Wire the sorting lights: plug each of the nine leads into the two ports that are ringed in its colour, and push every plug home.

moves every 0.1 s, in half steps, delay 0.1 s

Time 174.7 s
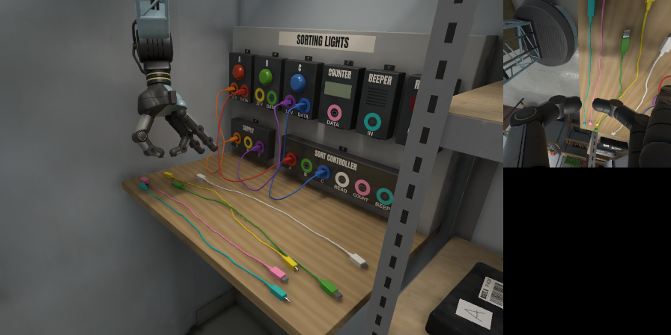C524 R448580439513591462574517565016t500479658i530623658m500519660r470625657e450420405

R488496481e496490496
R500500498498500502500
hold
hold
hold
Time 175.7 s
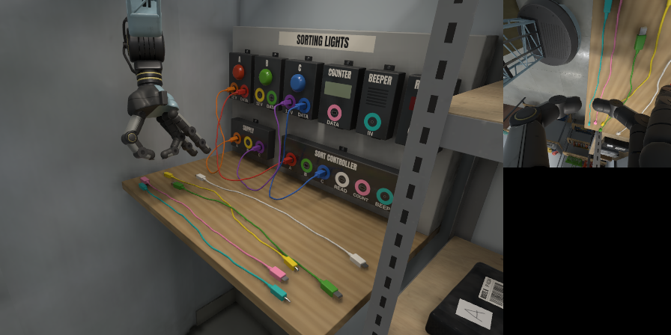C524 R446580435512591461574518565016t500479658i530623658m500519660r470625657e448417404

hold
R502500496t500499500m500501500
R515502485502500498500t500497500m500503500
R533502471502502496500
R555502451505502494500
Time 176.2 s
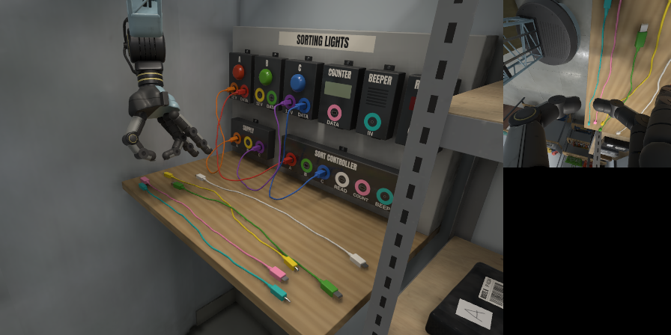C524 R447580433513591461574517565019t500478658i530623658m500520660r470625657e449417403

R570504437505502492500e513478467
R577504427503502492500e515478465
R578504425503504492500e515482467
R578502425503504492500e518482464
R576502423503502492500e518484464
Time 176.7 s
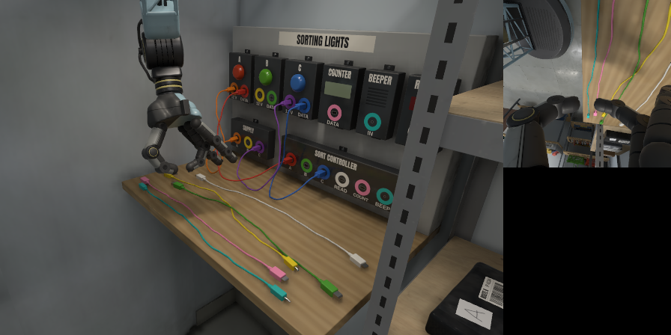C524 R465581416518592464577510563022t500476658i530623658m500522660r470625657e453412395

R574500423503502494500e518484464
R572502423505502494500
R572500423505504492500
R570500418505504492500
R570500418505504492500
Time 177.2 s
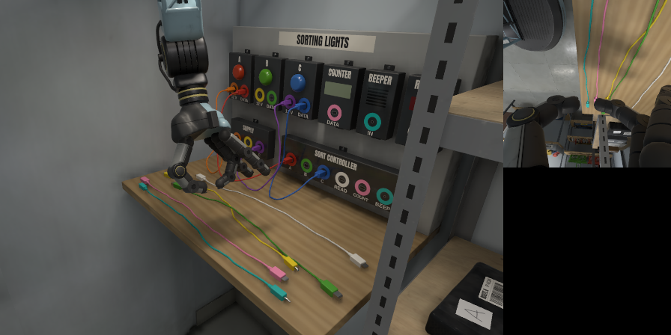C524 R484581396522592466579504562022t500476658i530623658m500522660r470625657e458408386

R570502420505502492500e513492471
R572504423505502492500e512496475
R574506425505504490500
R579514429505504490500
R583520436505504492500
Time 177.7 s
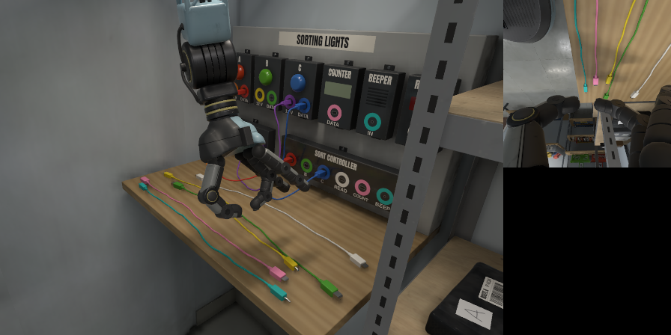C524 R502582376527592470581496559022t500476658i530623658m500522660r470625657e462407377

R587530448507504493500
R588536460507502495500
R591546473507502495500
R588554482506502497500
R581566492
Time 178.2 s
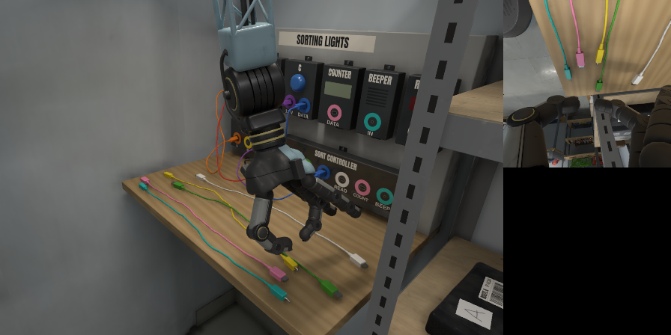C524 R524592365530592474582490557022t500476658i530623658m500522660r470625657e473416371

R571572497
R546564500
R524548502502498498500
R508524505
hold
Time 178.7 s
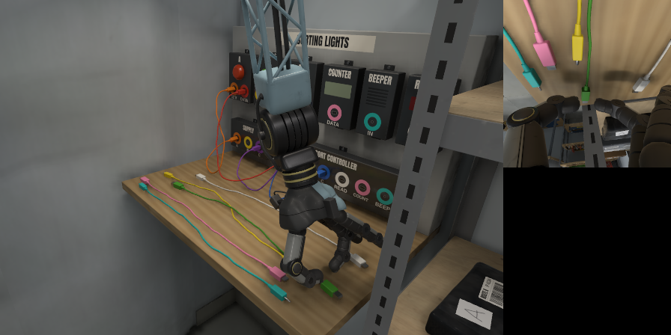C524 R537607364530592475582489556022t500476658i530623658m500522660r470625657e483432369

hold
hold
hold
hold
R498508500500506500500
R496516500500510500500
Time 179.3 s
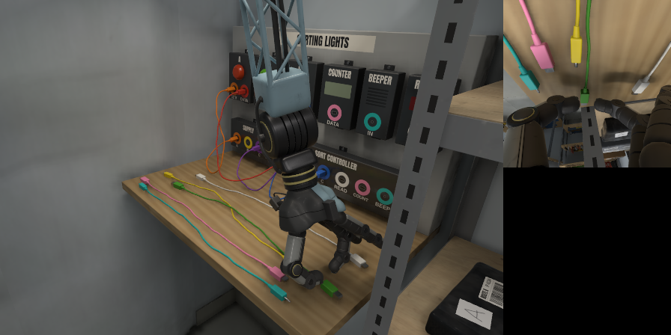C524 R537607364531592475582488556022t500476658i530623658m500522660r470625657e483433370

R496522500
R498520500
R498518500
R500514500
R500510500
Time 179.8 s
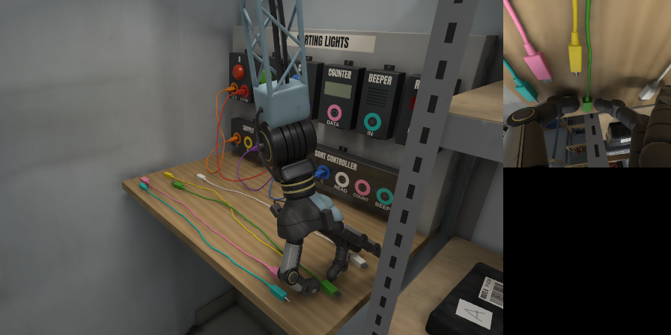C524 R537612364529592474584488553022t500476658i530623658m500522660r470625657e485437371

Ri500502498
hold
hold
Rt500499502
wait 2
Rt500502501i500501499m500497500
Rt500504501m500495500
hold
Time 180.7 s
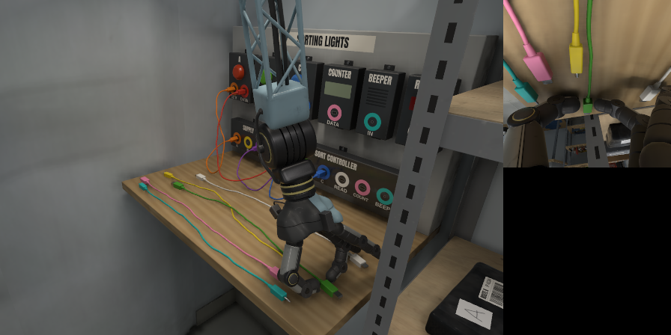C524 R536612364529592474584488553020t500477657i530624658m500520660r470625657e485438371

Rt500503501m500495500
Rt500503501m500495500
Rt500501499i500500499m500495497r500499501
Rt500508495i500497502m500483490r500496504
Rt500515490i500494505m500473481r500493506
R500502500t500517489i500491507m500472480r500492507
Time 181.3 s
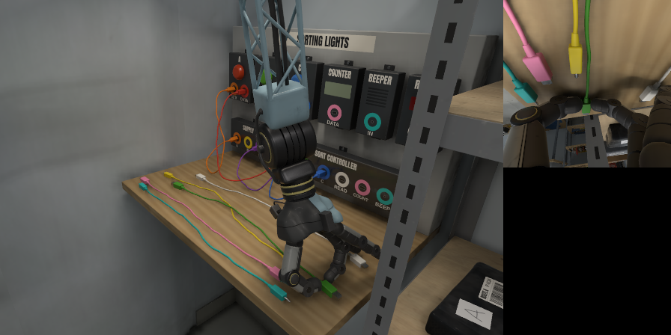C524 R537612364530592474584488553011t500481657i530623659m500515659r470624658e485438371

Rt500519489i500490508m500471481r500492506
Ri500490508r500492506
Ri500490507r500492506
Ri500493505m500471480r500492505
Rt500517490i500499501m500473482r500497502
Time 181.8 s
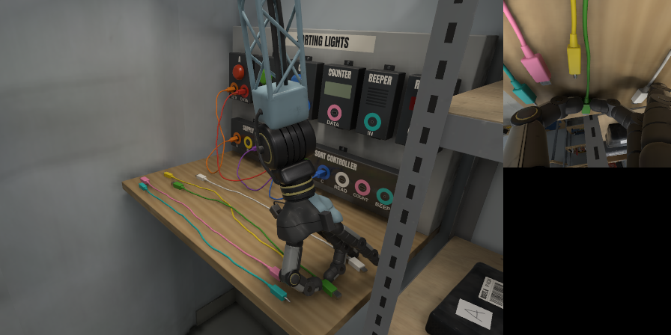C524 R537612365530592475584487553009t500482657i530611668m500514659r470612668e485438372

Ri500512490r500511491
Ri500514488r500515489
Ri500516486r500514488
R498502498500500502500i500501499r500509492
Ri500495505e500502502
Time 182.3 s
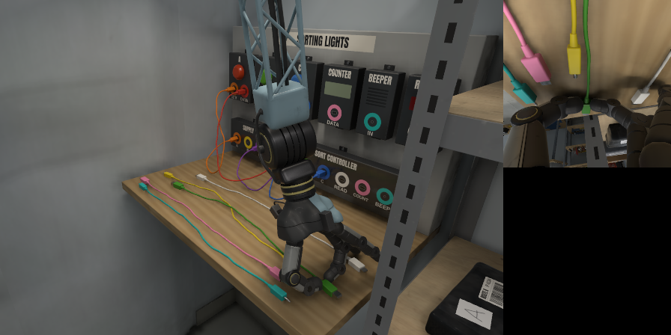C524 R537612365530592474584488553009t500482657i530624658m500514659r470622659e485438372

Rr500506494
hold
hold
hold
R496480498500496500500
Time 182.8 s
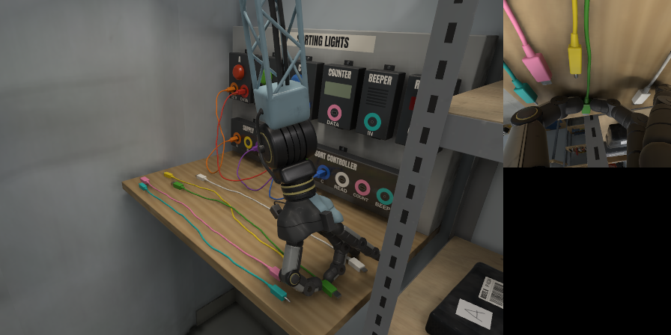C524 R537612364529592474584488553009t500482657i530619662m500514659r470622659e485438372

R488454495500488500500
R473430491500478500500
R455424488502470502500
R445426489502466502500
R439434490502464502500
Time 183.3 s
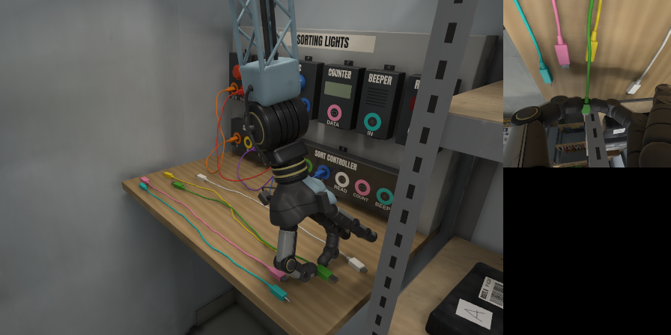C524 R532601363532592479576488564009t500482657i530618663m500514659r470623659e479425370

R432442497500464502500
R427448507500462502500e480440438
R426456521500460502500e479450450
R427462531500460502500e477458468
R429470545500460502500e475468492
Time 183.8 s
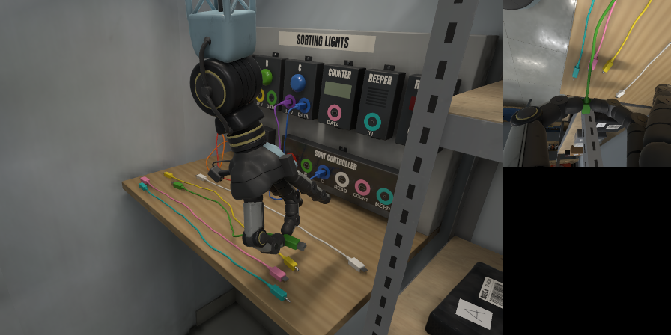C524 R514586364536593491551489585009t500482657i530618663m500514659r470623659e473408355

R430476557498462502500e475474506
R435484566498462502500e478484520
R440490575498460502500
R446496583500460502500
R453500588500460500500
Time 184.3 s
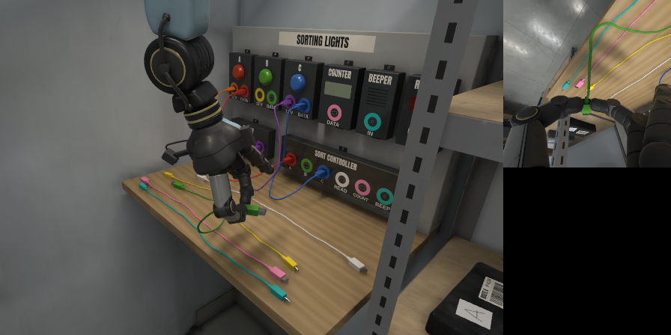C524 R498580379536593502518491598009t500482657i530618663m500514659r470623659e467402358

R465504591498460500500
R475508594498460500500e485510549
R489512597500462500500e492516545
R505514597500462500500e496520544
R523518597500460500500e500526544
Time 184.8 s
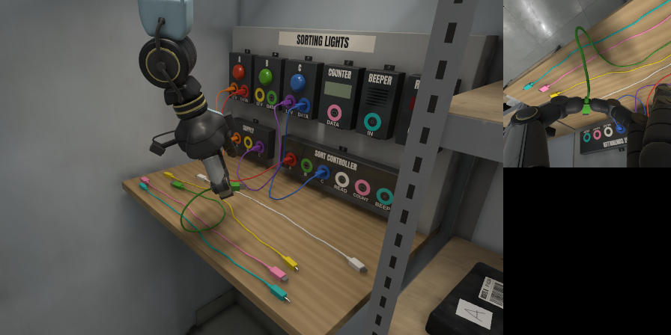C524 R490582403534593513483492598009t500482657i530618663m500514659r470623659e463404371

R539522594498460500500e504532541
R556524590498462498500
R568524585500466498500
R577524580500470498500
R583522574500472498500
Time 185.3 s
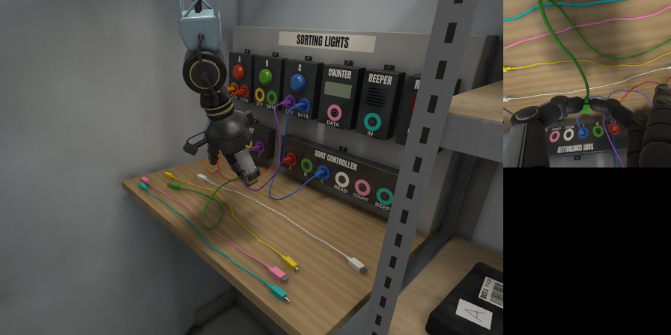C524 R500587427528593522452494587009t500482657i530618663m500514659r470623659e463412382

R585520573500474498500
R588520571500478498500
R588518571500484498500
R588516571500488498500
R574512561
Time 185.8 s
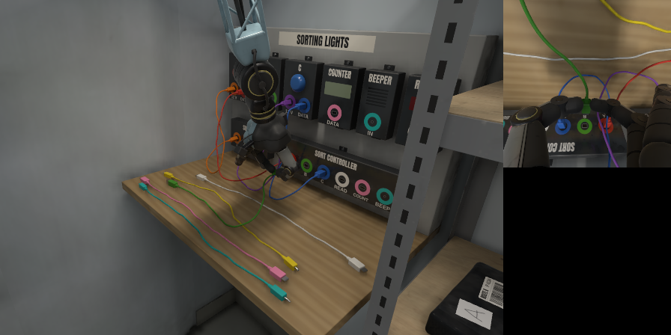C524 R522593446524594526434495575009t500482657i530618663m500514659r470623659e467425391

R554508543502498498500
R530504527e501522514
hold
hold
hold
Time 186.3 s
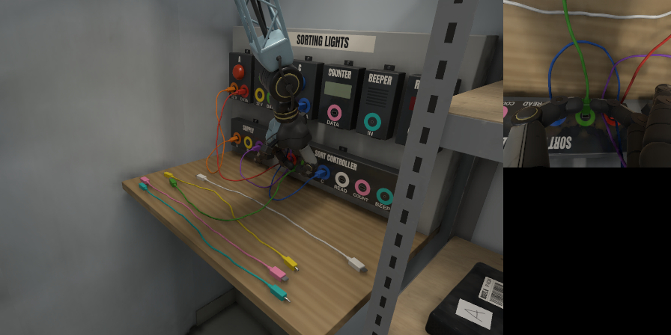C524 R534595456523593528432495573009t500482657i530618663m500514659r470623659e468434396

hold
hold
hold
R502500500500500498500
R504502502502498496500
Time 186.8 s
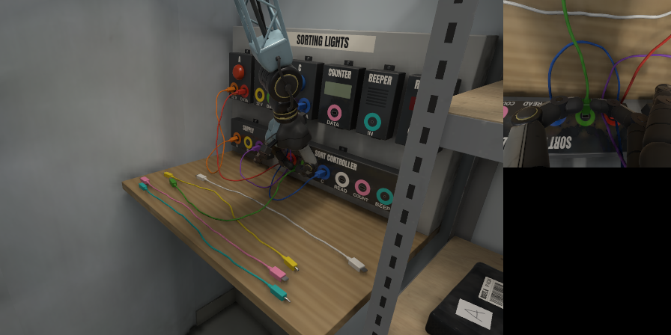C524 R534595456524593528432495573009t500482657i530618663m500514659r470623659e468434396

R506502505502498496500
R506502503502500498500
R505500507
R505502507
R507500507
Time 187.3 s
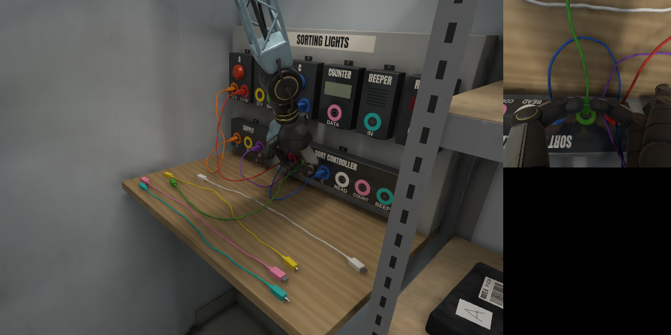C524 R536595457526592530431496573009t500482657i530618663m500514659r470623659e470435395

R507500507500498500500
R509500507
R509500507500496500500
R511500509500496500500
R513500509500496500500
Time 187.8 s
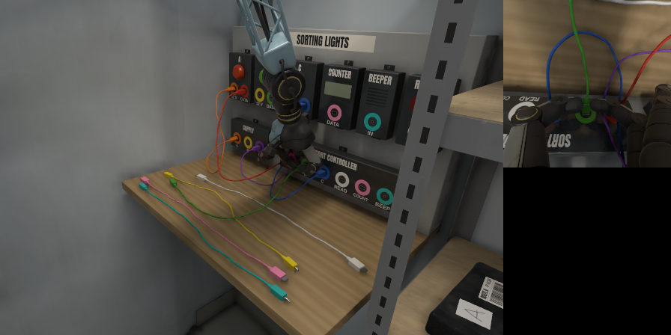C524 R537595458525592530430496571009t500482657i530618663m500514659r470623659e470436395

R515500512
R500502498500500500500i500503498
Rr500505495
hold
R498500498
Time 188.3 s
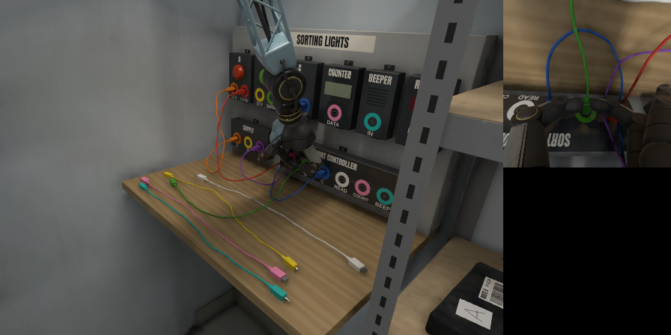C524 R538595459525592530429496571009t500482657i530620662m500514659r470623658e470436395

hold
hold
R498500500500498500500t500498501i500505496m500504501r500503497
R498500500500500500500t500494502m500508501
Rt500494502i500505496m500509501
Rt500494501m500507500r500503497
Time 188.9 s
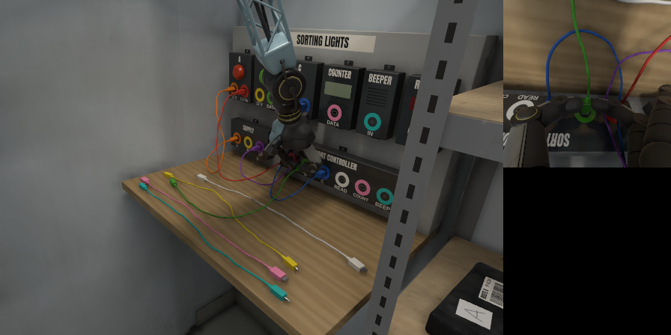C524 R537595459525592530429496570014t500481657i530622659m500518660r470623658e470436395

Rt500494501m500501500
R502500496m500498500
R497500492i500502498
R491500485
R485500485t500496502
